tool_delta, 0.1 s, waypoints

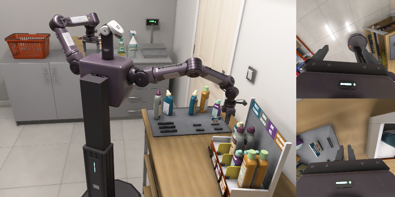R 543 833 1335, 3 100 0, -4 0 -100, 13. L -427 546 1862, 0 100 0, 93 0 -37, 110. Base. Camera 959, 2 45 89, 100 -3 0

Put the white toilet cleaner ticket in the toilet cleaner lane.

R517479501500499491500 L499500500500500500500 B499500500
